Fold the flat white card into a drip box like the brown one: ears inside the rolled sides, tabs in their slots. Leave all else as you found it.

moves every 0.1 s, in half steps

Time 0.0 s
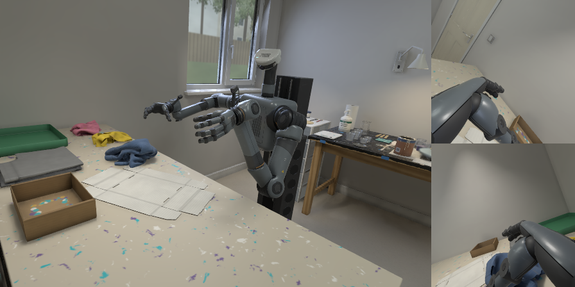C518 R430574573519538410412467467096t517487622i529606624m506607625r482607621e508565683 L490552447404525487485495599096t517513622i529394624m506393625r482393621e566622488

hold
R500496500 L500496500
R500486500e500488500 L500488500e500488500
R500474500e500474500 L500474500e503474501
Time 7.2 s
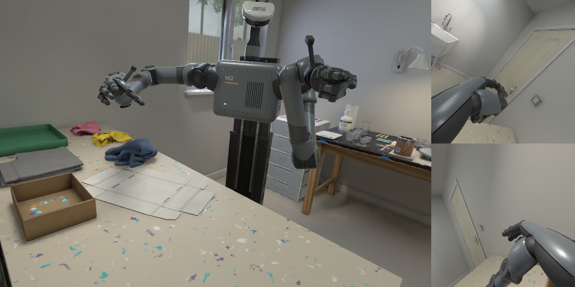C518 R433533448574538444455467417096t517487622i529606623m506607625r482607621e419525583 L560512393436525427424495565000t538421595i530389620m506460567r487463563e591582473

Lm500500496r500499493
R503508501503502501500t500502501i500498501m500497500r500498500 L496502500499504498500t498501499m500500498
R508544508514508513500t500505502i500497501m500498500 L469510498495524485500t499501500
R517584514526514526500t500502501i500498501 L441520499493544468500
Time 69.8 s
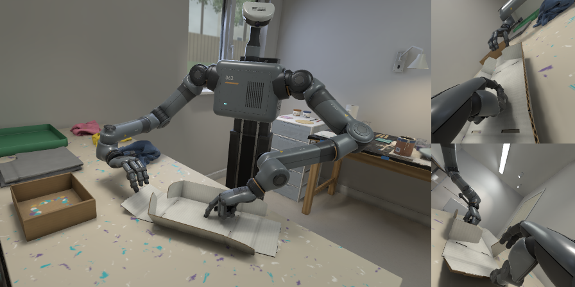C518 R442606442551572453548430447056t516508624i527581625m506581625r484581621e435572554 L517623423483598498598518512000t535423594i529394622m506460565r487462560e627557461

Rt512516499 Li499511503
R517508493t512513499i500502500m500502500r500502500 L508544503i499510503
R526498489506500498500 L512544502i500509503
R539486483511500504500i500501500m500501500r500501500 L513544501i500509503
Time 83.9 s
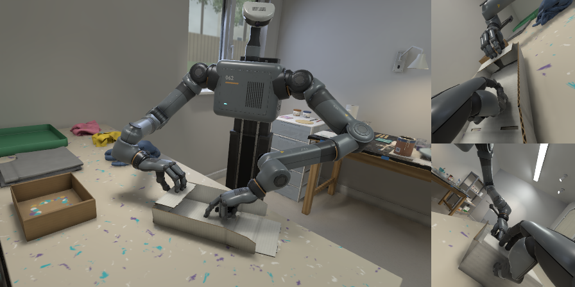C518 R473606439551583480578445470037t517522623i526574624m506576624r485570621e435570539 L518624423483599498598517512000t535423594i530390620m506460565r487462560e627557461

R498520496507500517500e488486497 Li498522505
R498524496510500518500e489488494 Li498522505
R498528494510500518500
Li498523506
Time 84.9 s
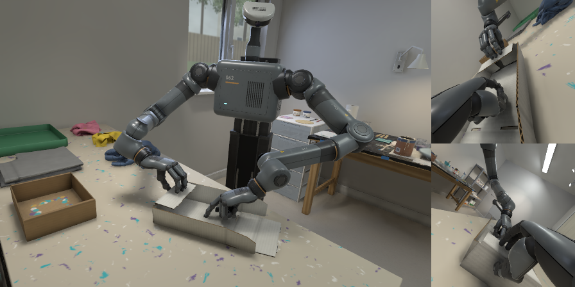C518 R473605439542589483583454469037t517523622i526575624m506577624r485571621e432567538 L518623423484599498598517512000t535423594i530389621m506460565r487462560e627557461

R487530499 Li498523505
R485530500503500503500
R488518498503500501500
R488510498t500502500i500496500m500497500 Li498523505
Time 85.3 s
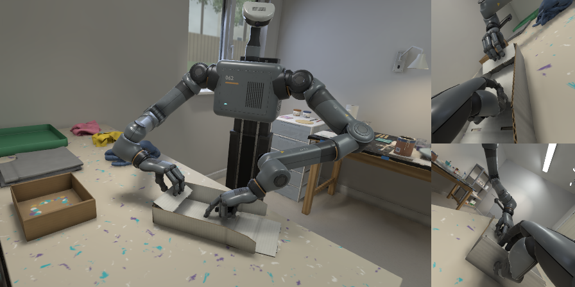C518 R471608440542589483584455469033t517524622i526573624m506574624r485570621e432568539 L518623423483599498598517512000t535423594i530390621m506460565r487462560e627557461

Li498523505
Li498523505
R498504494500500500500t500502500i500495499m500497499 L498504494500500500500i498523505
Rm500497499 Li498523505
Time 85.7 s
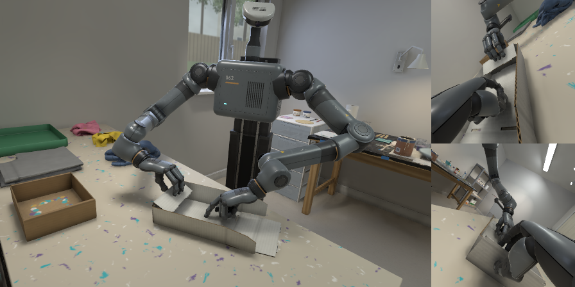C518 R471608440542589483584455469031t517526622i526572625m506573624r485570621e432568539 L517623423480598498597520512000t535423594i529396622m506460565r487462560e627556461

Rm500497500r500498499 Li499519503
Rt500501500 Li499515502
Rt500501500i500496500 Li499513502
Rm500497500 L506516499500500491500i499511502
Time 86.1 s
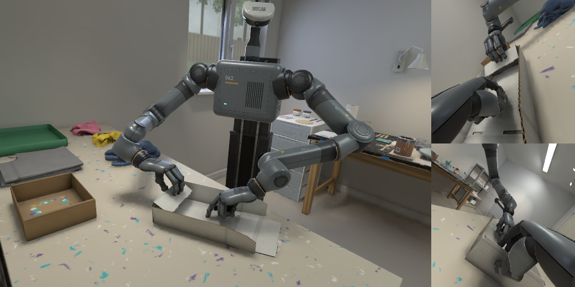C518 R471608439542589483584455469029t517527622i526571624m506572625r485569621e432568539 L516622423480598498597520511000t535423594i528402624m506460565r487462560e627556461

R494506501503502501500t500501500 L515530500502498484500i500509502
R490506502 L520544502502498475500i500507501
R487508501 L520548502503498477500i500507501
Li500509502
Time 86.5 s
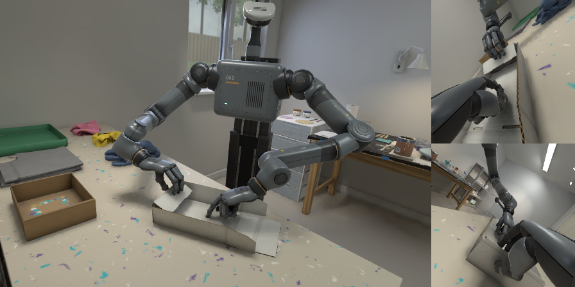C518 R471608440541589483584455468027t517527622i526571625m506571625r485569620e432567539 L519623423485599497598515512000t535423594i529392622m506460565r487462560e627556461

Ri500496499 L507544501504500483500i500509503
Li500510503
Li500510503
R490508498
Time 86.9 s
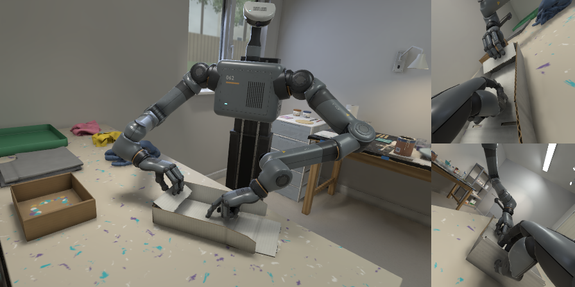C518 R471608440541589483584455468027t517527623i526570624m506571625r485569620e432567539 L519623423484599498598516512000t535423594i530389620m506460565r487462560e627556461

L501538502i499512504
L501538502i499512504
R496504495 L496504495502500499500i499512504 B500500500
Li499512504
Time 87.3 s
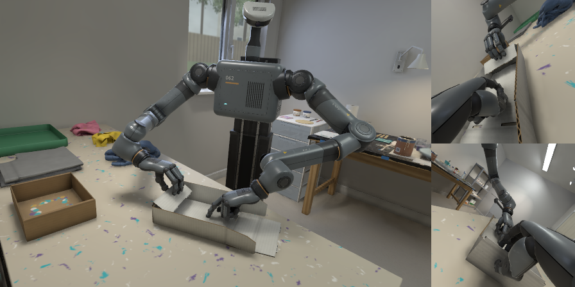C518 R471608440542589484584455468027t517527623i526570624m506571625r485569620e432568540 L519623422480598499597520512000t535423594i529394622m506460565r487462560e628556461

R494504496500500500500 Li500510503
Rm500498499 Li500507502
R497504499 L504508500i500506502
Rt500502500i500496500m500497499 Li500505502
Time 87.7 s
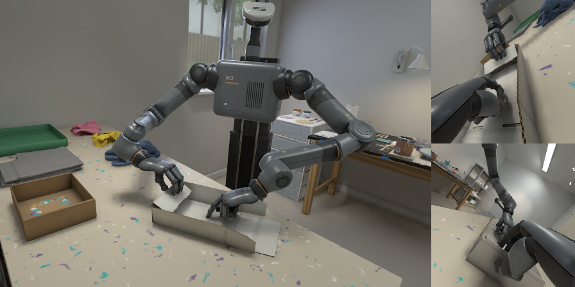C518 R471608440542589483584455468027t517527623i526570624m506571624r485569620e432568540 L518623422482598499598518512000t535423594i529395623m506460565r487462560e628556461

L504514500499500492500i500505502
R494508501 L506532504499498483500i500503501
R491512500503500501500i500496499 L509550507502498475500i500503501
L509552505i500505501
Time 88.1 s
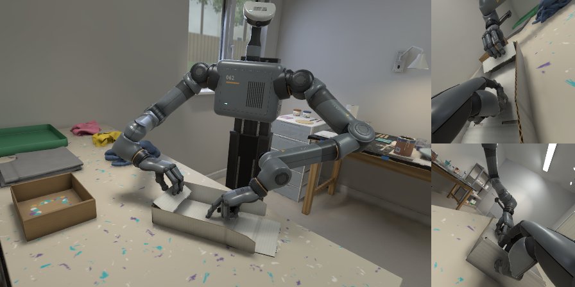C518 R471608440541590484584456468025t517528623i526569625m506569624r485568620e432567539 L520623422486599497598514513000t535423594i530387620m506460565r487462560e627556461

R490512498t501500500i500497499 L502550506505500481500i500507502
Rt501499500i500499500m500499500r500501500 Li500509503
R490510498t501498500 L498546505i500510504
Rt500498500 Li500510504
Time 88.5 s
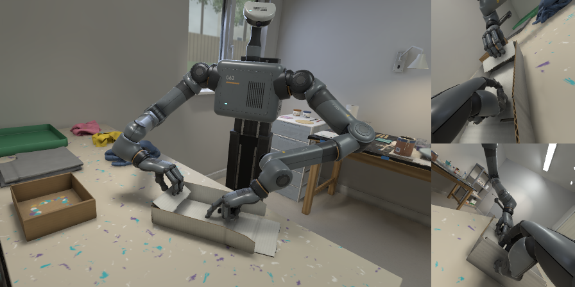C518 R471608440541590484584456468027t517526623i526569624m506569624r485569620e432567539 L520624422485599497598515513000t535423594i530385618m506460565r487462560e627557461

R492510497503502503500t500501500i500498500 Li500511504
R504514494505502511500t500503500i500497500m500498500 L505542502i499512505
R511520491508500518500 L512542502i499512505
R509518492506498515500t500504499i500496499 Li499513506
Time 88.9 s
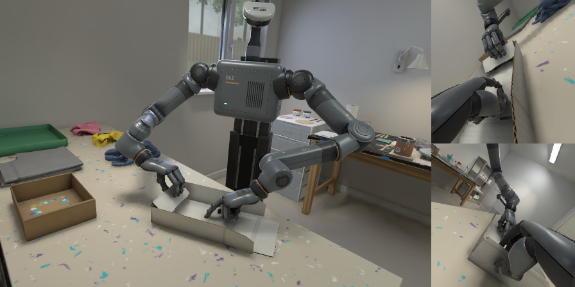C518 R471609440534593486586463466026t517526623i525568625m506568624r485569620e431566539 L520624422485599497598515512000t535423594i530383617m506460565r487462560e627556461

R506516493 L507540501i499516506
R504516494503500503500 Li499517507
R504516494503500503500i500498500 L507540501i499518507
R502516495503500503500t501506499i500499500 Li499519507
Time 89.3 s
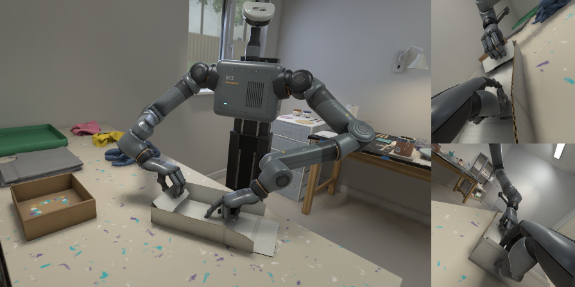C518 R472610440530594488588467466026t517525623i525567624m506568624r485569620e431566538 L520624422486599497598515512000t535423594i530383617m506460565r487462560e628556461

R502516495503500503500 Li499520507
R504518494503500503500 Li498521508
R504518494503498503500 Li498523508
R503520497503498503500 Li498524508
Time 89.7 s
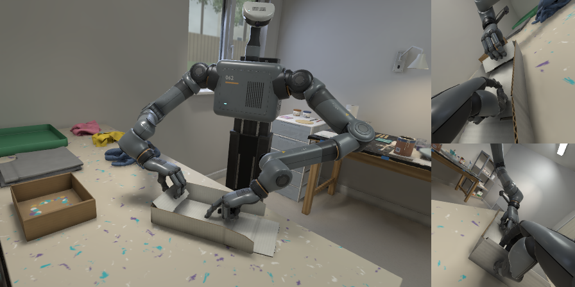C518 R472610440528595489589470466027t517525623i525567624m506568624r485569620e430565537 L520624422486599497598515512000t535423594i530383618m506460565r487462560e628556461

R503522497503500503500 Li498525508
R501526497504500505500 Li498526508
R498530496505500507500 Li498527508
R497532497506500508500 L509544500i498528508
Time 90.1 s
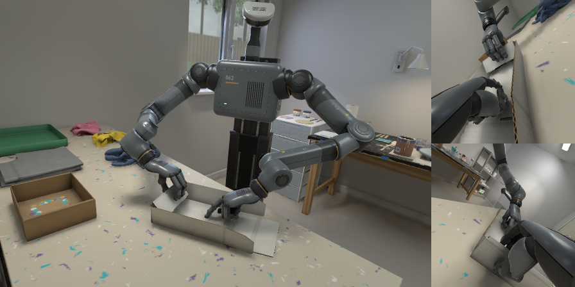C518 R472612440524597490590474465028t517525623i526569624m506569624r485569620e430565537 L520624422485599497598515512000t535423594i530384618m506460565r487462560e627556461

R495532498505500511500 Li498528508
R493532499507500517500t502508499i500496499 Li498529508
R490532498510500518500 Li497530508
R490530498508500514500t501508499i499493499m500495499 Li497531508
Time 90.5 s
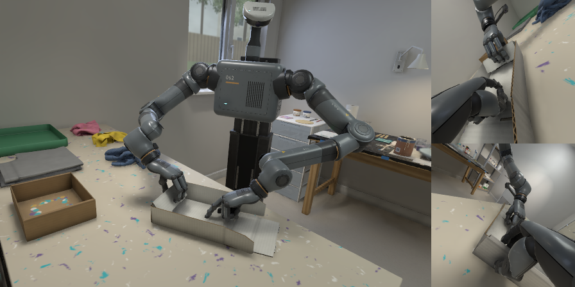C518 R472613440516598493592483465027t517526623i526570624m506571624r485570620e430564535 L520624422485599497598515513000t535423594i530385618m506460565r487462560e627556461

Rt501509498 Li497532508
Li497533508
Rt501510498i499492499m500494499 Li497534508
R493526499t501511498i499491499r500499500 L512540502i497534508
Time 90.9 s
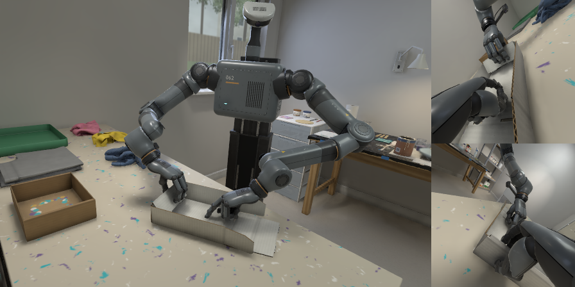C518 R472613440514599493592485465026t517527623i526570624m506570624r485570620e429564535 L520624422485599497598515512000t535423594i530386619m506460565r487462560e627556461

R493518499 L512520502i497534507
R493512499t501513497i499490498m500493499 L509496500i497534507
R495512498 L500470496503504481500i497532506
Rt501514496i499488497m500492498r500498500 L484454489502508484500i498529503
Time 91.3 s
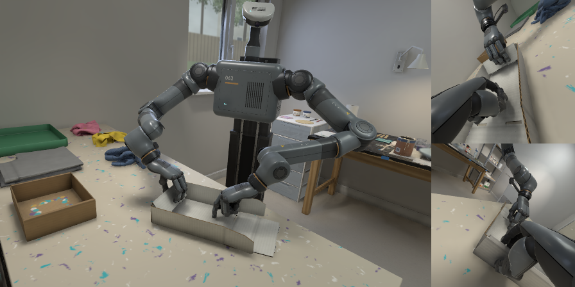C518 R472613440514599494592485465026t517528623i526569624m506570625r485569621e429564535 L520619422492600499599508511000t535424595i527414626m506460565r487462560e627554459

Rt501516496 L447448479501514487500i499512500
Rt502517495i499488497 L418450472500518489500i501488498
Rt502519494r500498500 L406456469500520489500i502482497
L406458469500522491500i502482497
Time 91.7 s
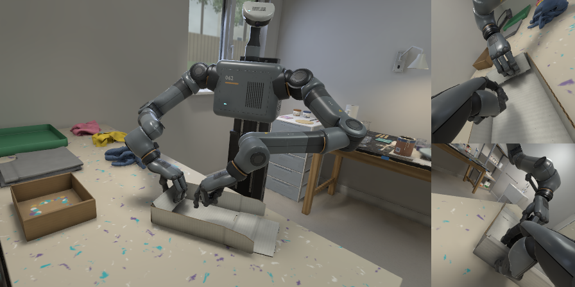C518 R472613440513599495592485465025t517528623i525568624m506570625r485569621e429563535 L503608417499600500600501498000t535423595i528403624m506460565r487462560e612552449

Rt502520494i499487497m500492498r500497499 L407460471499522494500i501488498
L408466474499518494500i501490497
Rt502522493i499486496m500491497 L406480488500512496500i501493498
L403492503501508497500
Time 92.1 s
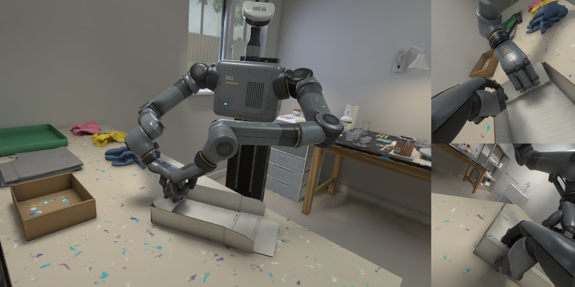C518 R472613440513599495593486465024t517528623i525568624m506569625r486568620e429563535 L483602414503600500599497485000t535423595i529391621m506460565r487462560e589548441

Rt503524492i499485496 L406504514
L415514519498500501500
Rt503526491i499484496m500491497 L443538514
L472556506
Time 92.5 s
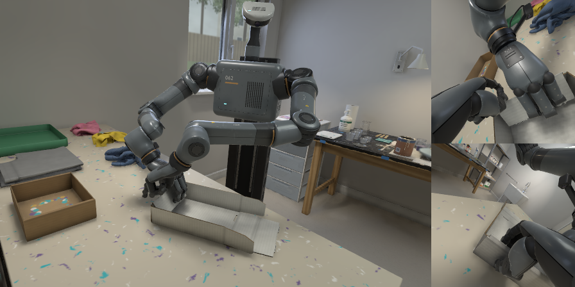C518 R472613440513599495592486465024t517529623i525568624m506569624r486568620e429563535 L468605418503600500599497484000t535423594i530390621m506460565r487462560e572548443

Rt503527490i499483495m500490497r500497499 L494558501
L503542497
Rt504529489i499482495m500490497 L505536496
Rt504530488
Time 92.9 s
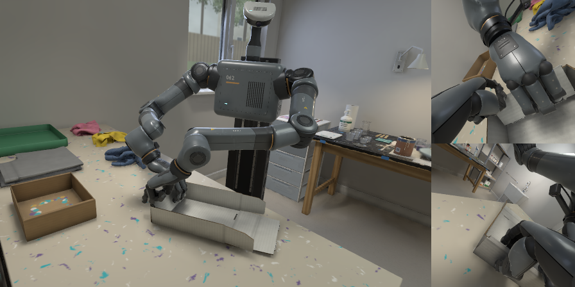C518 R471613440513599494592486465022t516528623i525566624m506568624r486567620e429563535 L468610418501600500599499484000t535419589i530390621m506460565r487462560e571551445

Rt504531487i499482494r500498500 Lt500504505
hold
L503530497t499505507
Rt505531487m500491497r500497500 Lt499507509
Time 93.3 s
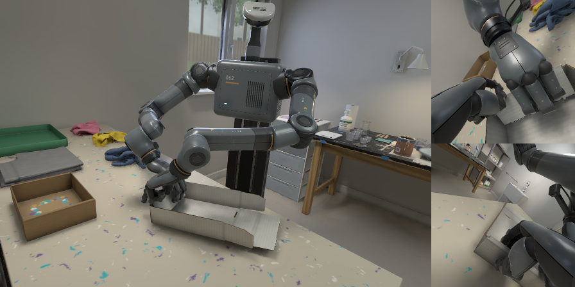C518 R471613440513599494592486464021t516529623i525566624m506567624r486566620e429563535 L467610418500600500599500484000t535419589i530390621m506460565r487462560e571551445

Lt499508510
Lt500508510
Lt500509511
L500524496t500508510
L499518498t499509510
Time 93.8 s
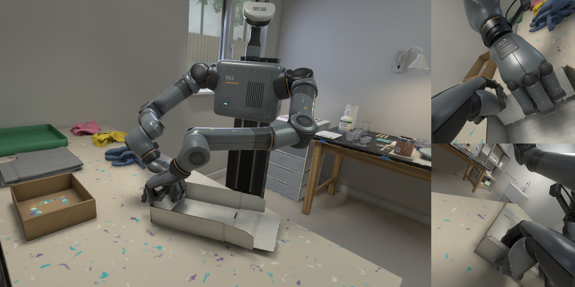C518 R471613440513599494592486464021t516529622i525566624m506567624r486566621e429563535 L467610418500600500599500484000t535421592i530390621m506460565r487462560e571551445

L499518498t499509509
R497510497 Lt499508508e497496499
Rr500496499
Lt500505506
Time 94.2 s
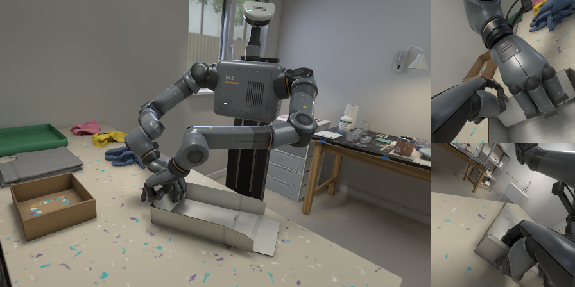C518 R471613440512599495593486465021t517530622i525566624m506567624r486566621e429563535 L466609418501600500599499484000t535425596i530390621m506460565r487462560e570550444

hold
Lt500504505
Lt500504504
Lt500503504
L503522497
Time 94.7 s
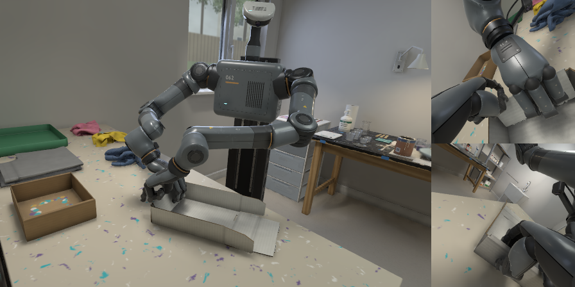C518 R471613440512599495593486465021t517530622i525566624m506567624r486566621e429563535 L467609418501600500599499484000t535424596i530390621m506460565r487462560e570550444

L503514497t500503503
L503508497t500503503
L501508497
Lt500502502
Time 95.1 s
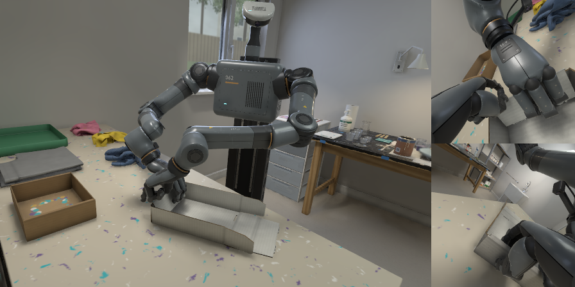C518 R471613440513599495593486465020t517530622i525567624m506567624r486566621e429563535 L467609418502600500599498484000t535425597i530390621m506460565r487462560e571549444

hold
Lt500501501
hold
Lt500500501
Lt501500500
L501508497
hold
L500512500
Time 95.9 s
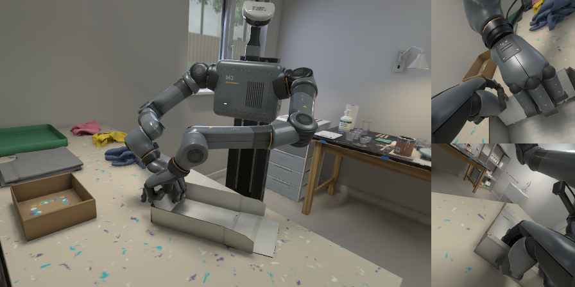C518 R471613440513599495593486465020t517530622i525567624m506567624r486566621e429563535 L467609418503600500599497485000t536424595i530390621m506460565r487462560e571549444

L500516500t499500500
hold
L502516499
Rt505529488m500490496r500495499
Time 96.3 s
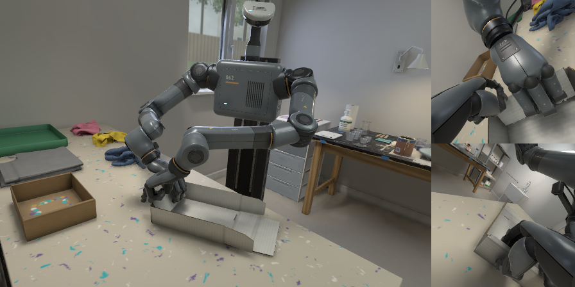C518 R471613440512599495593486465020t517530622i525567624m506567624r486566621e429563535 L467609418502600500599498484000t535422594i530390621m506460565r487462560e571550444

hold
hold
R498514496 L503520497
R498518496 L508526494
L512530493
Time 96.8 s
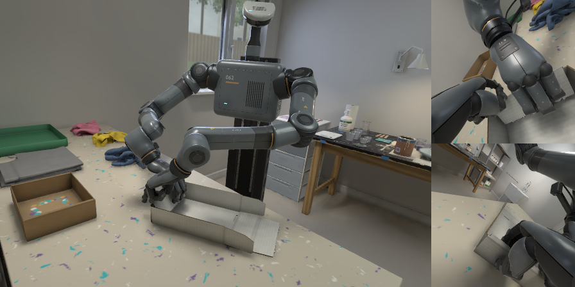C518 R471613440512599494593486465020t517530622i525566624m506567624r486566621e429563535 L468610418501600500599499484000t535420591i530390621m506460565r487462560e571550444

R497518497 L512534493t500503504
L512538493
L514540492
L512540493t500507509
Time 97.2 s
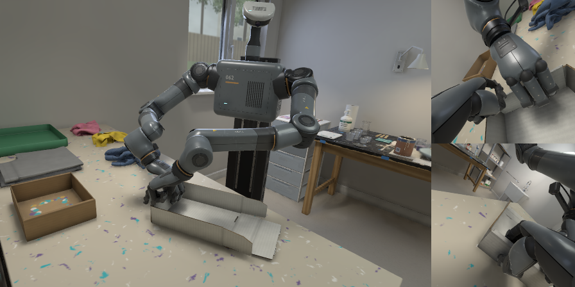C518 R470615441512599495593487464004t517541619i525561623m506561622r486562620e429563535 L469611417500600500599500484000t535419589i530390621m506460565r487462560e573551444

Rt504520492i499483494m500491497r500497499
R505506496m500492498r500497500 Lt500507509
Ri499483494 Lt500508510
Rt504519492 Lt500509510
Rt504520492r500497499 Lt500510511
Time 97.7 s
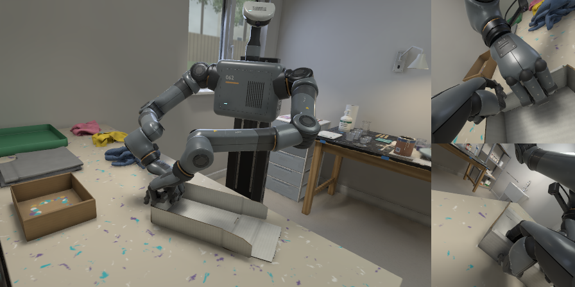C518 R471615440512599494592487464003t517540620i525560624m506560623r486560620e430563535 L469611417500600500599500484000t535419589i530390621m506460564r487462560e573551444

hold
Lt500511512
Rt504517493i499487495m500495498 Lt500511513m500499500
Rt503510497i499491497m500497499r500498500 L508538494
Rt502504499i500494498m500499499r500499500 L509540496t499511513
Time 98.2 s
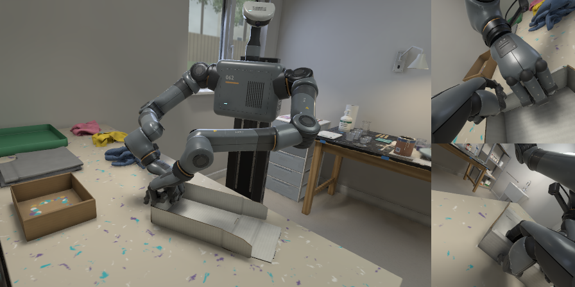C518 R471615440512599494592487464004t517540620i525560624m506560623r486560620e429563535 L469611417500600500599500484000t535420590i530390621m506459564r487462560e573551444

Rt501500501i500496499 Lt499512513m500500501
Rt501499501i500498499m500499500
Rt501498501m500501500 Lt500512514
Rt499502500i500497499m500499501 L507536495t500512514
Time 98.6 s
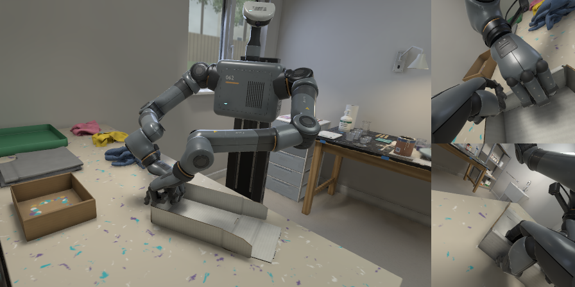C518 R471615440512599495593487465008t518536622i525559623m506560623r486559620e430564535 L469611417500600500599500484000t535420590i530390621m506460564r487462560e573551444

Rt499502500i500498500m500500501r500501500
Rt499502500 Lt500513514
hold
Rm500499500 Lt500513514
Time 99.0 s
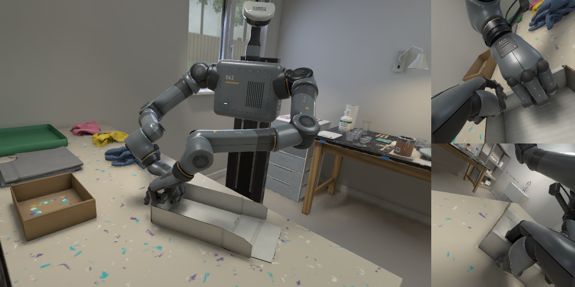C518 R471615441512599495593487464008t517536623i525559624m506560624r486560620e430564535 L469611417500600500599500484000t535421591i530390621m506460565r487462560e573551444

R496504495 Lm500500501
Rr500501500 Lt500513514
Rt500501500m500499500
Ri500498500
hold
Rr500501501
Rt501510497i500494498m500497499r500500501 L507526495
Rt503521491i499488495m500493497r500498499 L503508497
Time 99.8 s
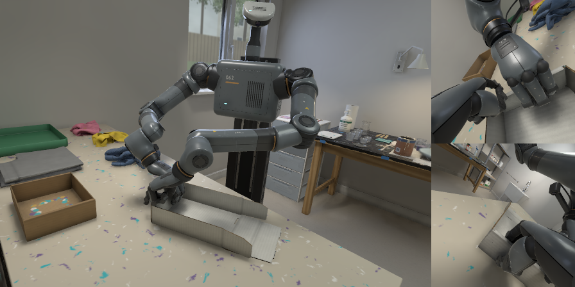C518 R471615440513599495592486464006t517537622i525559624m506559624r486561621e430564535 L469611417501600501599500484000t535422592i530390621m506460565r487462560e573551444

Rt504530486i499482493m500490496r500495498 L501484497t500513514m500500499
R497504497t504528486i499482492m500490495 L503454497t501512513
Rt504527487i498481492 L519438489500498504500t501509508
L545438478500494515500t500494495
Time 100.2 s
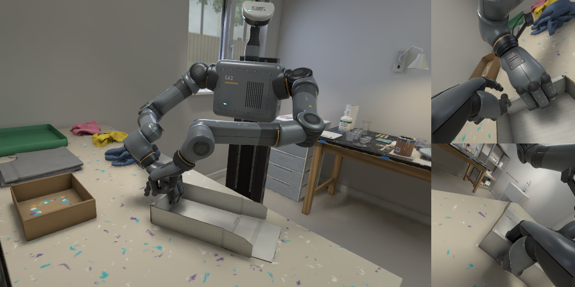C518 R470615440513599495592486464004t517539622i525559624m506559624r486559620e430564535 L471601416499600500599501486000t536435606i530390621m506460564r487462560e576548442

Rt503522490i499485494m500491496r500498500 L570452465501492523500t500490491
R500502500t503518493i499487495m500493497r500499500 L582460458501490528500t500490490e605506505
Rt501509497i500493498m500496499 L587466454503488532500t500494493e604506514
Rt500501500i500499500m500499500r500500499 L587468454503488532500
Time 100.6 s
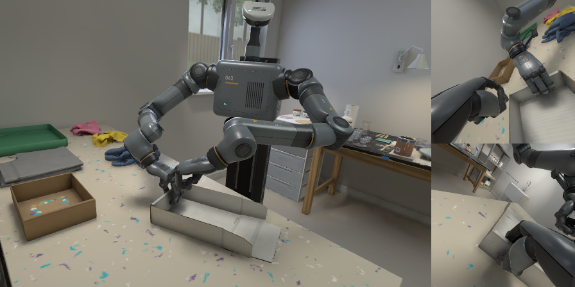C518 R471615440513599495592486464005t517538622i525559624m506559624r486559620e429564535 L488592406478598500597522494000t535424595i530390621m506460564r487462560e597549443

R500500500t500500499i500501500m500501500r500501500 L585478450503490532500
Rt500499500i500501500m500502500r500502500 L584490446500490530500
Rt500501499i500500499m500500499r500501500 L581504441500490530500
Rt500501500i500500499m500500499r500501500 L580514437499490529500
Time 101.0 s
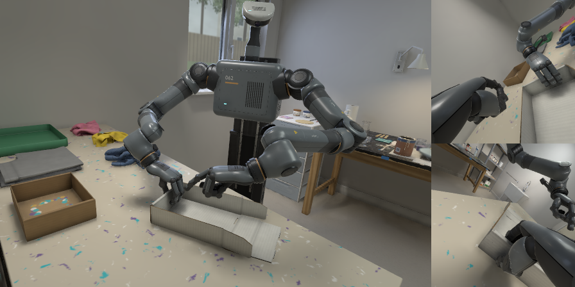C518 R470615440513599495592486464008t517536622i525561624m506560624r486561620e429564535 L505590394456590498590544501000t535423594i530390621m506460564r487462560e613553450

R500500500t500495500i501505500m500506500r499506500 L576522434499488529500
R500498500t500489501i501510500m500510500r499508501 L574526435499488529500
R500486500i501507501m500507501r499506501 L557522451499492522500
R500466500t500491500i501505500m500505500r500505500 L527512477
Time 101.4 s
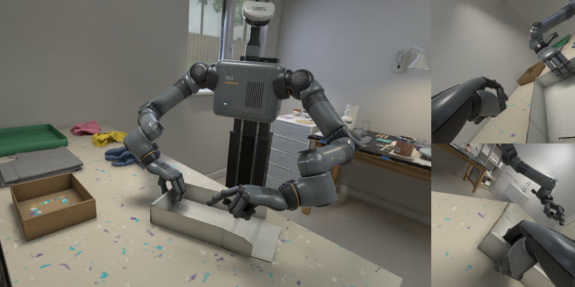C518 R471613440513599495592486464026t517526623i526569625m506569624r486568621e429563535 L518594382441580494580560507000t535423594i530390621m506460564r487462560e614561456

R500444500t500496500r500503500
R498426501m500502500
R512434493500502500500t500501500i500498500m500498500r500499500 L498500501
R537460475503504501500
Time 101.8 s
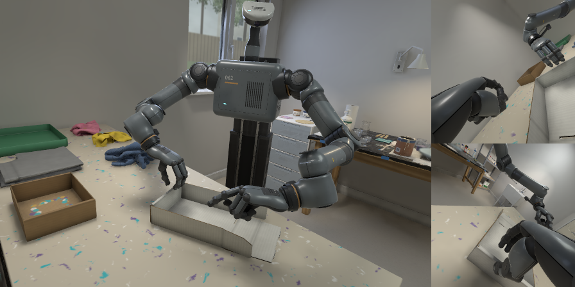C518 R472599439512599495592487463029t517524623i526569624m506569624r485570621e427560535 L517594382441580494580559507000t535423594i530390621m506460564r487462560e614561456

R558482462503506501500t500504500i500496500m500496500r500496500
R564496457502506504500m500497500
R562508458500506504500i500496500m500496500r500496500
R559518461499506503500t500503500r500497500
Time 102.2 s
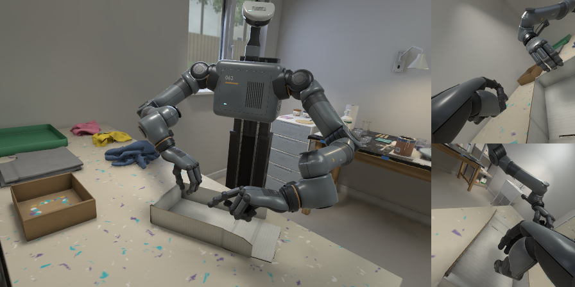C518 R486599429510599496591489459021t517527623i525565624m506565624r486565621e431561524 L518595382441581494580559507000t535423594i530390621m506460564r487462560e614561456

R546534469i500497500m500497500r500497500
R527550482500502500500
R512562493500502500500t500502500m500499500
R502566499t501509498i500495499m500497499
